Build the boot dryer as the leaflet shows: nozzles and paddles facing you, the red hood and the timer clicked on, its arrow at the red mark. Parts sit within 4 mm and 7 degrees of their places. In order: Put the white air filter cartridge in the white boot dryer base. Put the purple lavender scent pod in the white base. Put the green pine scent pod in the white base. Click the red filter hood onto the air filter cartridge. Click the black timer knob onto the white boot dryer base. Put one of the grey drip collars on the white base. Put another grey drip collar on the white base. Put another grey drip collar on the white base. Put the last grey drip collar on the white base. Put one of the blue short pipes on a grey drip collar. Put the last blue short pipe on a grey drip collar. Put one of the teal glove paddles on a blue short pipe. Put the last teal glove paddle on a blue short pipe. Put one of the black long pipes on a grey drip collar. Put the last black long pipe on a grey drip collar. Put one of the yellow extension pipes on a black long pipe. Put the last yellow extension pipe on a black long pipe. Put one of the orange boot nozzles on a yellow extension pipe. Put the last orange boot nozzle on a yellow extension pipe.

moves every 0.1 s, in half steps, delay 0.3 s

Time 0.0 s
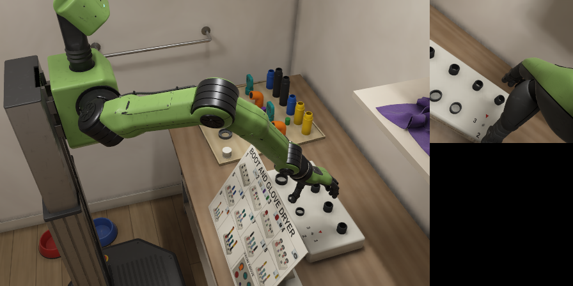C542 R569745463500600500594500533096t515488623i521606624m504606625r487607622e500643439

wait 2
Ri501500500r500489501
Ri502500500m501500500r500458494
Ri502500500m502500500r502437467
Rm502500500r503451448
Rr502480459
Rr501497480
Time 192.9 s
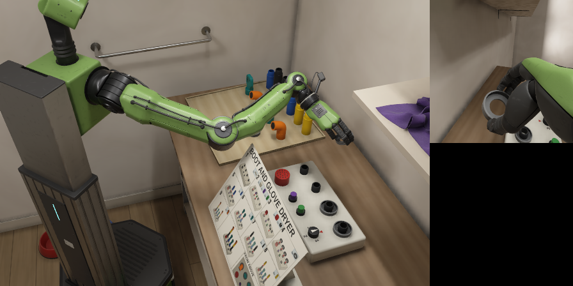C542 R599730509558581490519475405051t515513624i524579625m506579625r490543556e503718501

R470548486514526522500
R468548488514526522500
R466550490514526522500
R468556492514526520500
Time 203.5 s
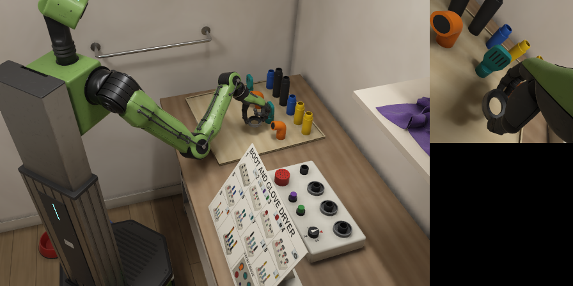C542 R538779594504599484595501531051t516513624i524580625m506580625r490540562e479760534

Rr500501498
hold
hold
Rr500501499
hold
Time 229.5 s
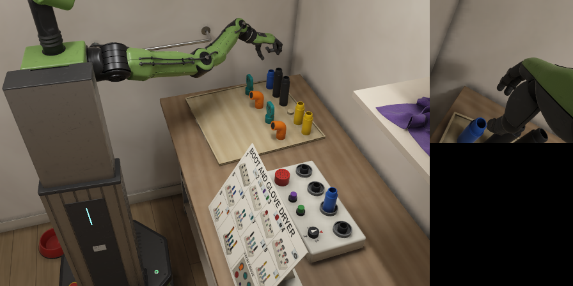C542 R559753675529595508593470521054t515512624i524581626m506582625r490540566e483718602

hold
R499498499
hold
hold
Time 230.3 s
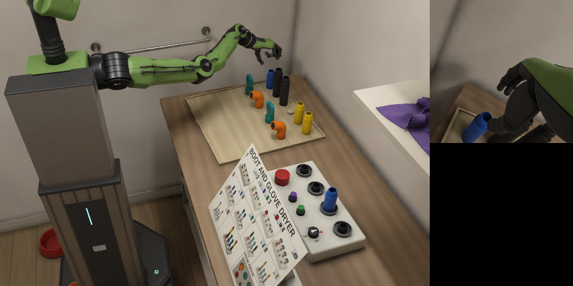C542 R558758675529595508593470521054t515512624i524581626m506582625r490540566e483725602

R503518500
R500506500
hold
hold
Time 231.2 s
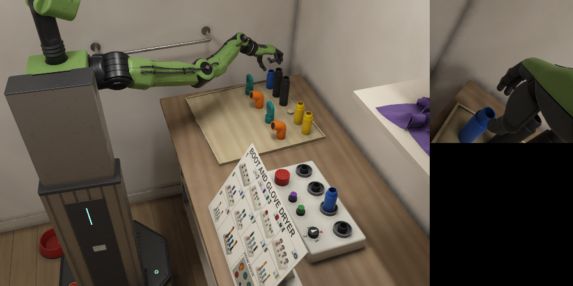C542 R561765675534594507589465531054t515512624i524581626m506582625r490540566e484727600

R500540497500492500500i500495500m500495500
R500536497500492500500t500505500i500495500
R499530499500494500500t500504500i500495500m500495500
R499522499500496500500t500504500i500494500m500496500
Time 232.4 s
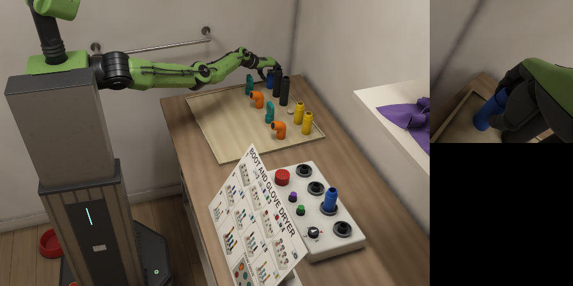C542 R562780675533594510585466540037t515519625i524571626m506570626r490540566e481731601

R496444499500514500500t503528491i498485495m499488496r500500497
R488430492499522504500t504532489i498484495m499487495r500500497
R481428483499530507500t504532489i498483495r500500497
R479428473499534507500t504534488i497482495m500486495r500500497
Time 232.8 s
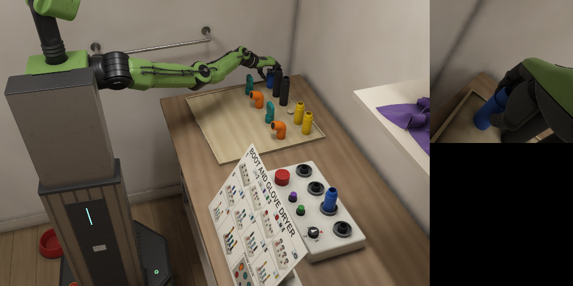C542 R561778675533594509586466538032t515522624i524569626m506569624r490540563e481730601

R480434463498534509500t504538485i497480493m500485494r500501497
R484440456498536509500t505540483i497478492m500483493
R489446447496536507500r500501498
R494452441496536504500i497478493r500501499
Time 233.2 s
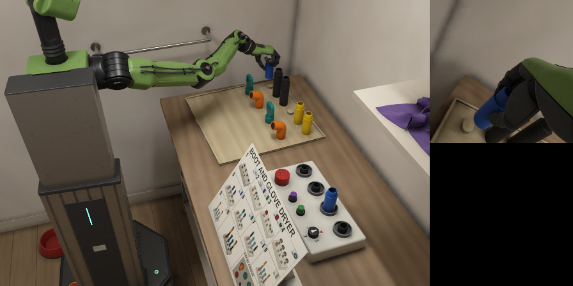C542 R558763671531595502593469519031t515523624i524569625m506568624r490540559e484727599

R501456436496536504500
R508462432494536503500r500501499
R515468433496532502500
R515476441496528499500
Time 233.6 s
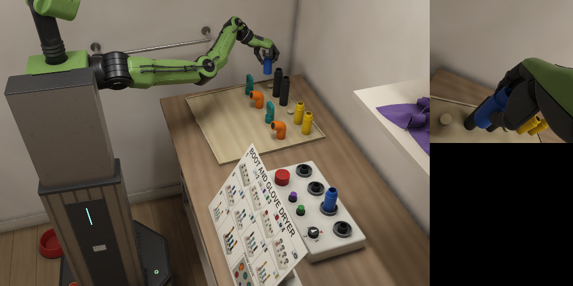C542 R555751660525596493596474494030t515523624i524569625m507568624r490542557e487723598

R515482451496522499500
R510490471
hold
R500500500500500500500
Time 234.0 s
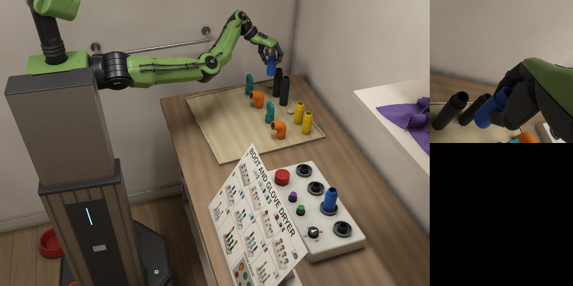C542 R558744646522596485592475471030t515524624i524569625m507568624r490543556e490718595

hold
hold
B500500493
B500500481
B500500467
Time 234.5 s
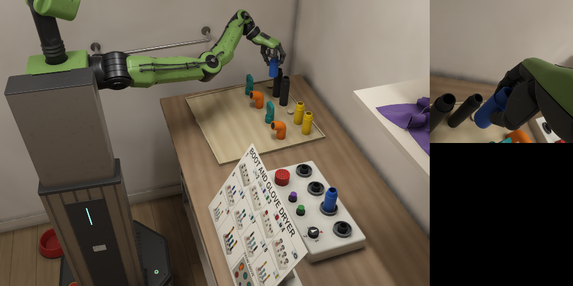C542 R559742642521596482591474467030t515524624i524569625m507568624r490543556e491717595

R501498496 B500500455
B500500445
R502498497 B500500436
B500500430
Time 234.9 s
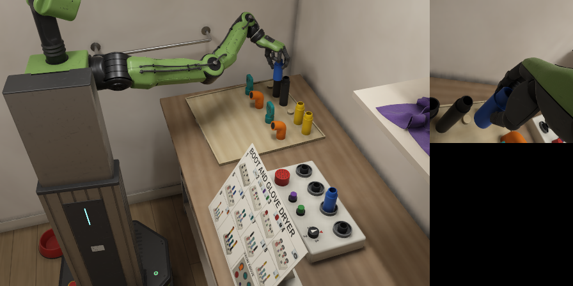C542 R565742633520596481589474463030t515524624i524569625m507568624r490543556e494717589

B500500427
R498500499500502500500 B500500426
R498500499 B500500427
R498498499500500500500 B500500431
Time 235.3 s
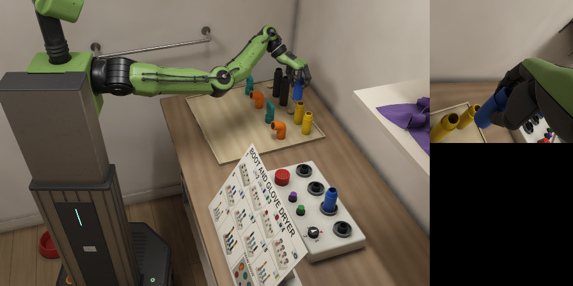C542 R581742596516596478580474446030t515524624i524569625m507568624r490543556e503717566

B500500437
R498498501 B500500446
B500500456
R499500504 B500500468
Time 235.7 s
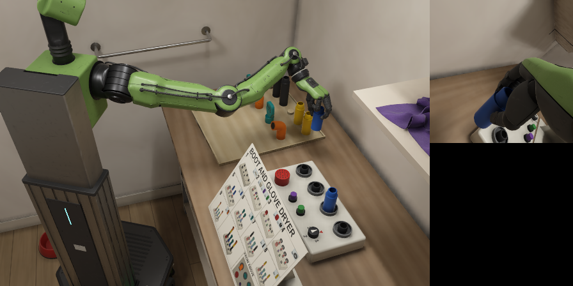C542 R590742549510596475566475430030t515524624i524569625m507568624r490543556e507717538

R499500504 B500500481
R497500504
R497498506
hold
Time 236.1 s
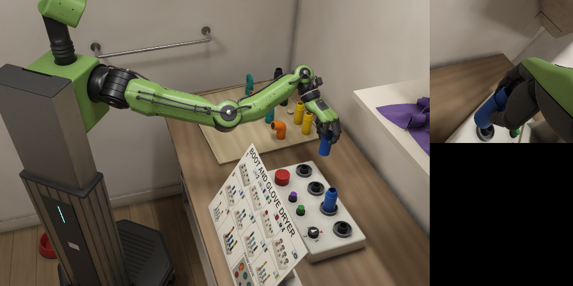C542 R591742519507596474556475421030t515524624i524569625m507568624r490543556e507717520

hold
hold
R495508487500508498500
R493518475502518498500
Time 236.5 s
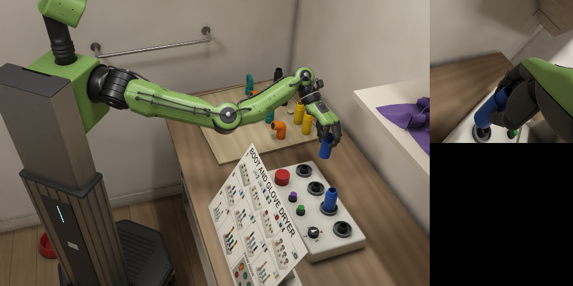C542 R590742518507596474555475420030t515524624i524569625m507568624r490543556e507717519

R490524465502524496500
R487528458502530496500
R483532456503532494500
R483532460503532494500
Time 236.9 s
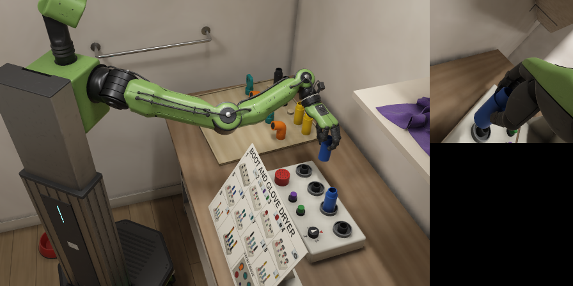C542 R590744515506596474550475417030t515524624i524569625m507568624r490543556e507717519

R482532468500528496500
R483532476500524496500
R486532486500518498500t506539483m499484494r500501500
R489528493500512498500
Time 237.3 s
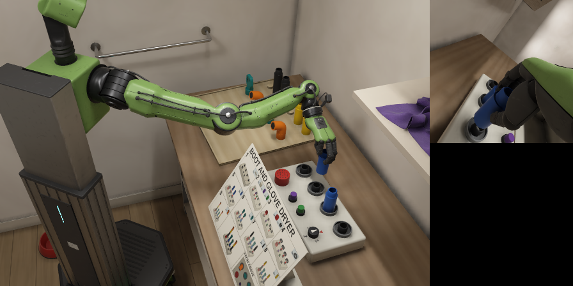C542 R586751506504597475528475407030t515524624i524569625m507568624r490543556e507718518

R494516497
hold
R498500500
hold
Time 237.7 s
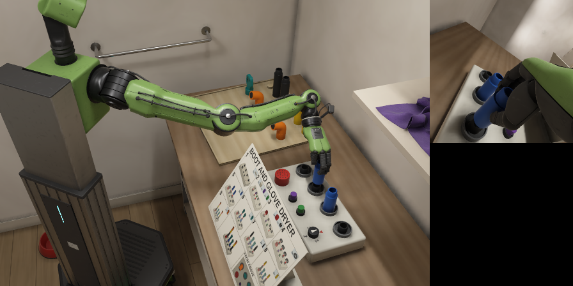C542 R583758503502597475514475404030t516524624i524569625m506568624r490543556e506719519

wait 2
R500504500500498502500
R500510502500496504500
R500512502
R500512500
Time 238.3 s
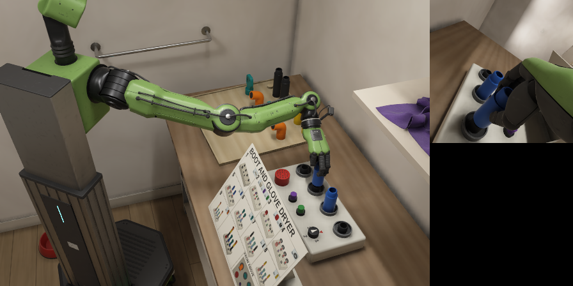C542 R583759502502597475513475404030t516524624i524569626m506568624r490543556e506720519

R498512500
R498512500
R500518500t503539484i497477492
R500526500500498500500
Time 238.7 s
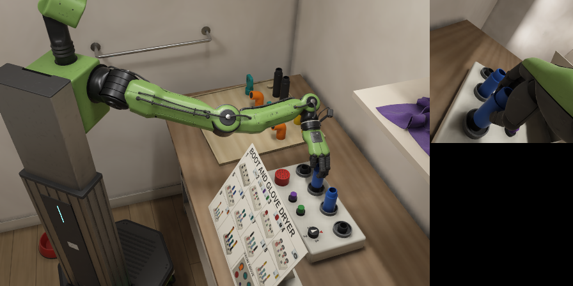C542 R583762502501597475516475404030t516524624i524569626m506568624r490543556e506721520

R500534500
R502540500500498502500
R502544500500496502500
R500544500
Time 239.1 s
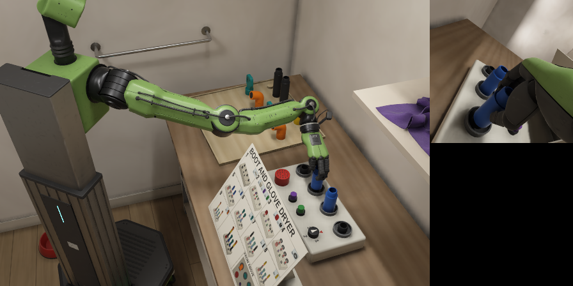C542 R583764502502597475516475405030t516524624i524569625m506568624r490543556e506722520

R500534500
R500524500i497478493m500483493
R502508500
R502494500498502502500
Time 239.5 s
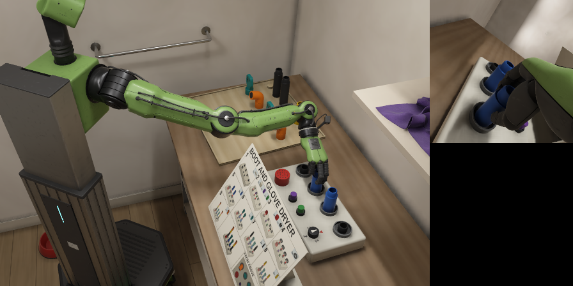C542 R583769502502597475518475405029t514525624i524570626m506569624r490543556e505723521

R500492500
hold
R498494498
hold
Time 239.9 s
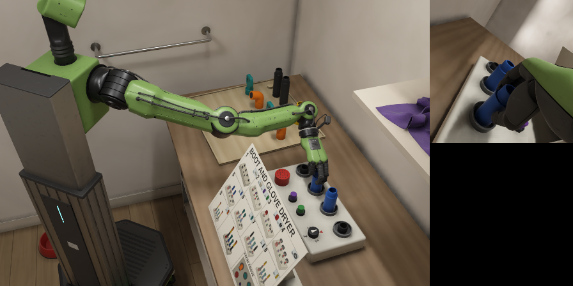C542 R583769503502597475517475405029t513525624i524570626m506569624r490543556e505723521

hold
R498496498
R498498500
R498500500
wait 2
Rt503521494i498489497m499491497
Rt499500500i500499500m500499500
Rt500499500i500501500m500501500
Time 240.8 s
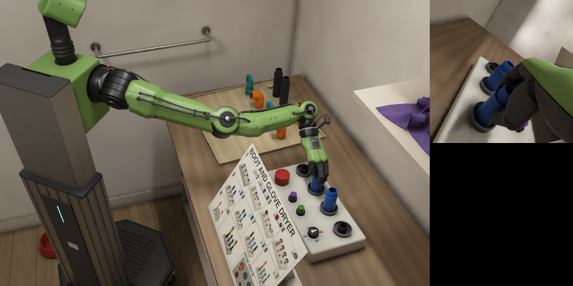C542 R583769503502597475517475405029t513525624i524570626m506569624r490543556e505723521

Rt500498500i500503500m501503500
Rt500498500i500504500m500504500
Rt501492500i500507500m500508500r500499502
Rt501491500i500506500r500499505
Rt501494500r500499505
Rt501499500r500499505
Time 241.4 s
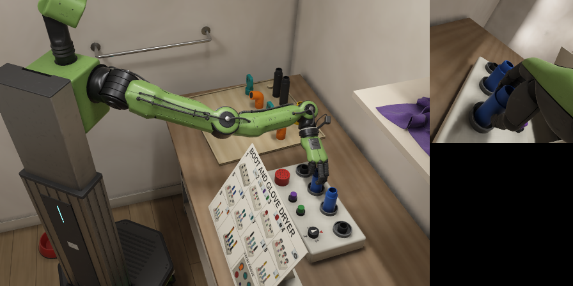C542 R583769502502597474517475405036t513521624i524573626m507572625r490543556e505723521

Ri499500500m500501501r500499505
R500486500r500498504
R500464500500502500500r500499503
R500442500
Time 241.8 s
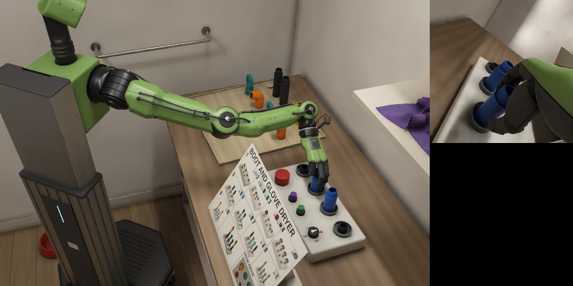C542 R583769502502597474517474405050t514514624i524579626m507578625r490542561e505724521

R500432500
R500438500502498502500t500505501i500494500m500494500
R500458500501494508500
R500478500501492508500t500505500i500494500m500494500
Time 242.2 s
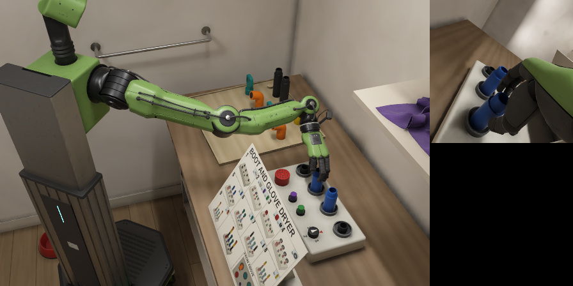C542 R583762503501597474516474405049t515514624i523579626m507579626r490540566e506721520

R500492500t500505500i500495500m500495500
Rt500505500
Rt500504499i500497499m500497499
Rt501516496i499492498m499492497r500500498
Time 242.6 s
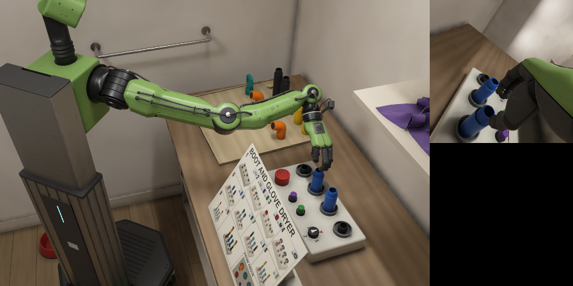C542 R583752503498597475521476405039t515519625i523573626m507573626r490540566e507717518

Rt500501500i500501500m499500500r500499500 B500500505
Ri501503501m500502501r500500501 B500500518
R498500504i501504501r500500501 B500500536
B500500552
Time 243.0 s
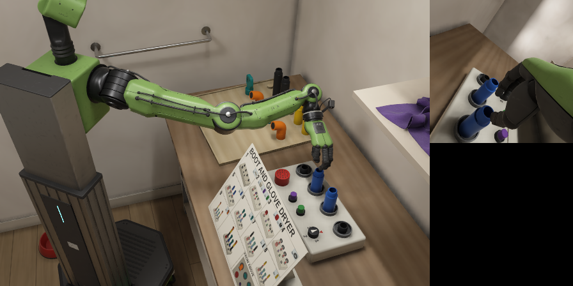C542 R583752502498597475521476405024t515527623i523567625m506567624r490540566e507717518

R499498508 B500500560
B500500559
R498500499 B500500550
B500500535
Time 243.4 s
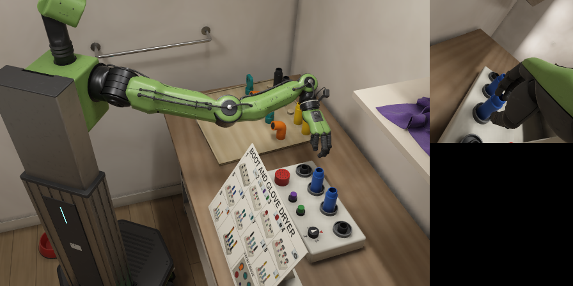C542 R585752522500597475530476408029t515525624i524569626m506569625r490540566e508717531

B500500516
R502498494
hold
hold
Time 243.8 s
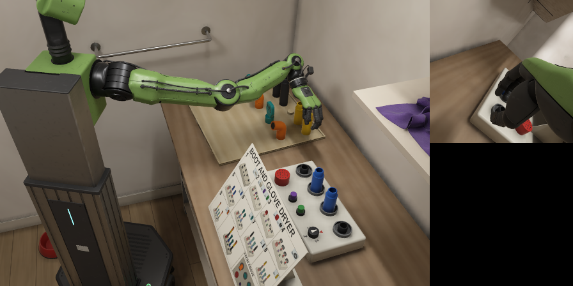C542 R584752555504597475544476413029t515525625i524569626m506569625r490540566e506717550

hold
hold
R495502519500492504500
R491506539501484509500
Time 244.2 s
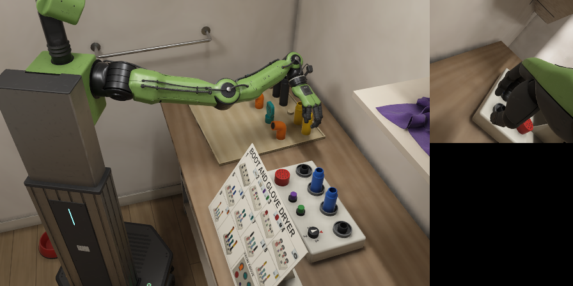C542 R584752555504597476544476414029t515525625i524569626m506569625r490540566e506717551

R486508557502476512500
R483506564503472514500
R483502566502470516500
R481498564500468515500
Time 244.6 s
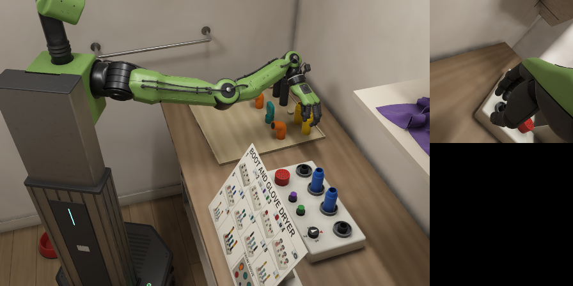C542 R583752559503597476550478416029t515525625i524569626m506569625r490540566e506718552

R481494559499468514500
R480494557499468513500
R481492555499468513500
R480492552497468514500
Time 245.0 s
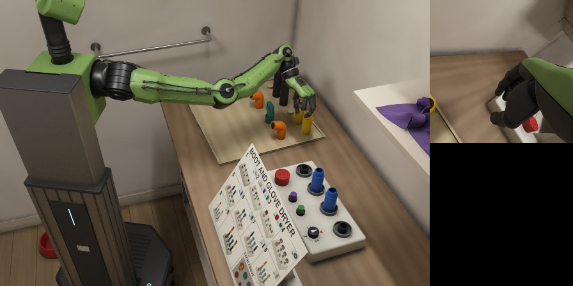C542 R579753573497597477570486430029t515525625i524569626m506569625r490540566e504720556

R478492550495468513500
R480494546496468511500
R478496545494468510500
R477496542493468512500
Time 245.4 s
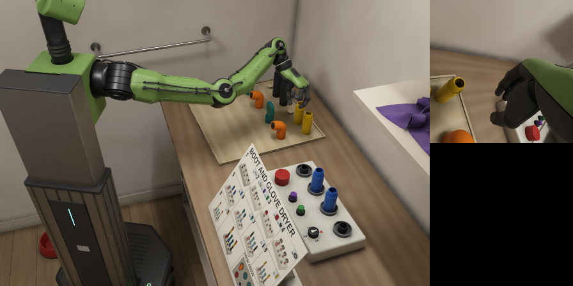C542 R574751585493596474586493449029t515525625i524569626m506569625r490540566e503722560

R475498542493468512500
R473502541491468512500
R473506541491468512500
R471512540491468512500
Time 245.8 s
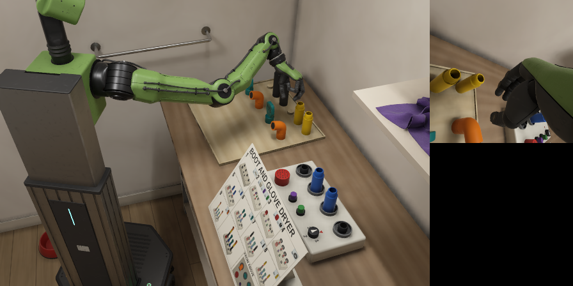C542 R569750594492594468596499472029t515525625i524569626m506569625r490540566e501724563

R469518540491468512500
R468528539491470512500
R468538537492474510500
R470544533493478508500
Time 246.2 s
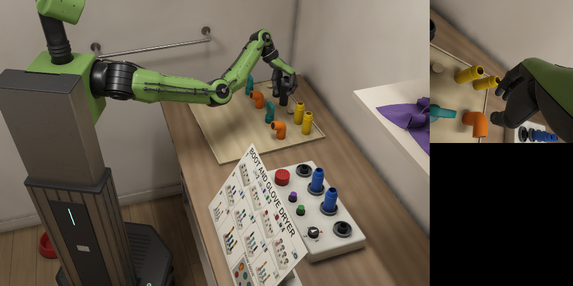C542 R563752603493591460600506497029t515525625i524569626m506569625r490540566e499727567

R478542524495486507500
R489536513499492504500
R496522505499498502500
hold
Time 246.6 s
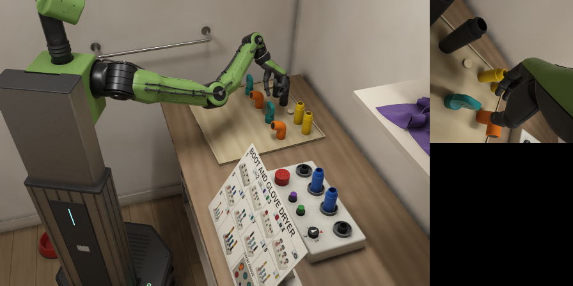C542 R556759611495588452598514516029t515525625i524569626m506569625r490540566e495732570

hold
hold
hold
hold
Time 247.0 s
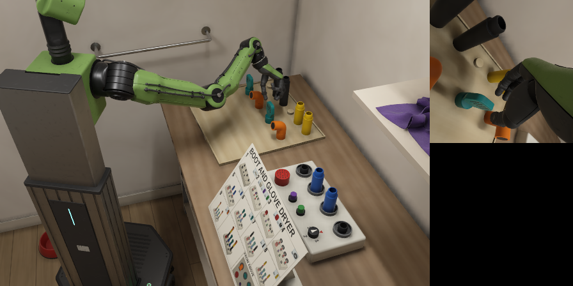C542 R555764612495587451597517519029t515525625i524569626m506569625r490540566e494734571

R500516500
R500532500t500505500i500495500m500496500
R499540502t500506500i500494500m500495500
R500538500t500506500i500494500m500495500
R498530499t500505500i500494500m500495500
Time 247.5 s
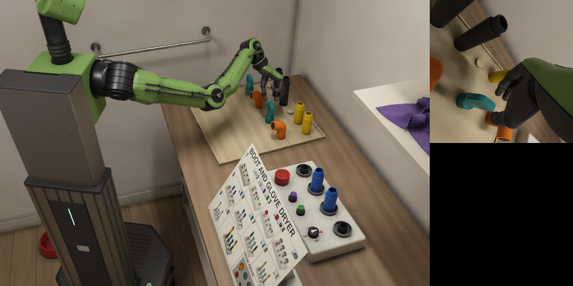C542 R555767612495587451597516519029t515525625i524569626m506569625r490540566e494734571

R500522500t500505500i500494500m500495500
R500512500t500505500i500494500m500495500
Rt500500499i500498500m500495500
Rt501506498i499496499m500498499
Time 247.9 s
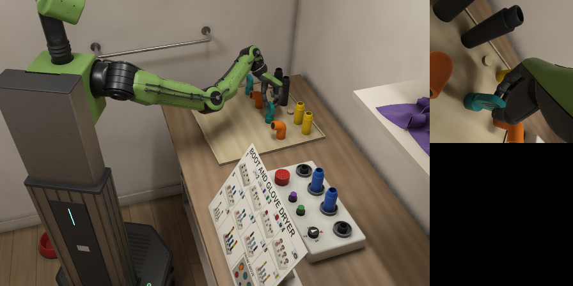C542 R555774612495587451597516519014t515532625i524561626m506562625r490540566e492737570

Rt502516495i498493497m500495497r500500498
Rt503525491i498489495m499492495r500500497
Rt503525490i498488495m499490495r500500497
R499496502500498500500i498487495r500500497
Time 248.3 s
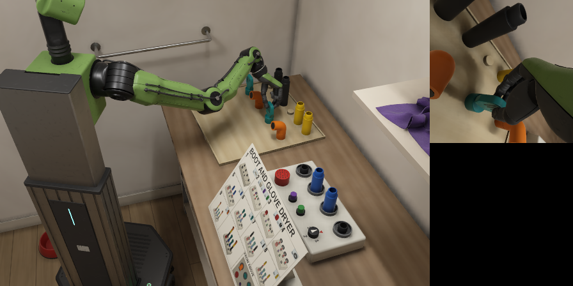C542 R555775612495587451597516519011t515532624i524558626m506559625r490540566e492738570

R500474504500496500500r500500497
R503450510500494500500t502523491r500500497
R507436520500482500500r500500497
R513432533499472502500
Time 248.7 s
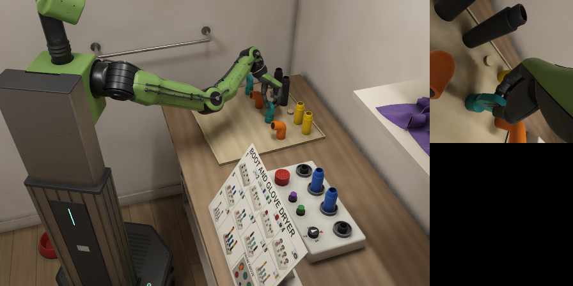C542 R555774612495587451597516520009t515535624i524559625m506559625r490540562e492738570

R514434540499468502500r500501497
R514438542500466500500
R513440544501464498500
R513440544501464498500r500501499
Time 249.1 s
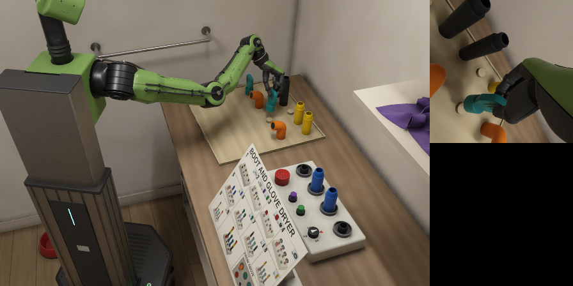C542 R558761618502587451592517535009t515535624i525558625m506559625r490540559e494733573

R512442546501466498500
R511442547501466496500
R511444549502468494500
R508446546504470495500
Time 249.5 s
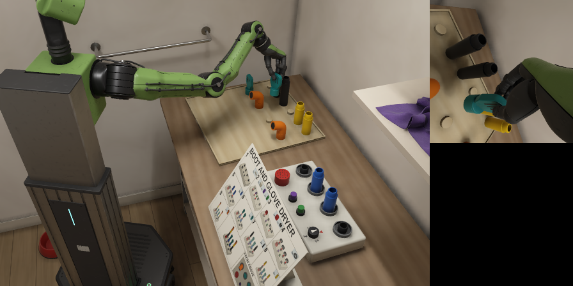C542 R561747627516587454580516558009t515535624i525558625m506559625r490542556e494726579

R506452539504476495500
R505462530501482496500
R502480518501488498500
hold
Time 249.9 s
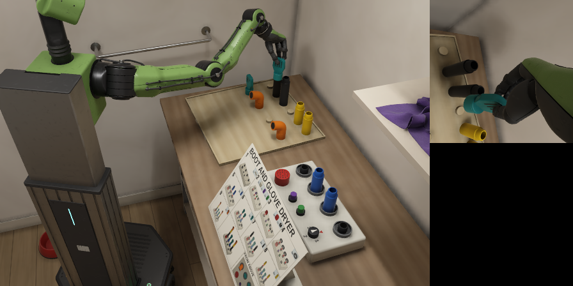C542 R564736638529587461564513575009t515535624i525558625m506559625r490542556e493719586

hold
hold
B500500498
B500500490
B500500478
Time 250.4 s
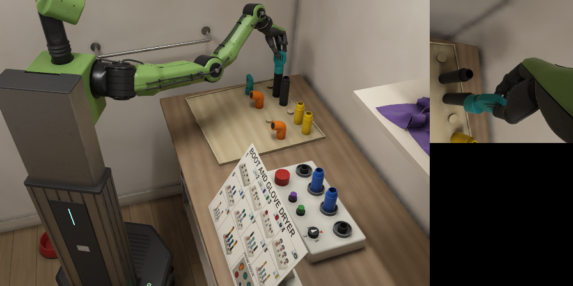C542 R564732641533587463559512580009t515535624i525558625m506559625r490542556e492715589

R501500496 B500500467
B500500457
R501498496 B500500448
R501498498 B500500440
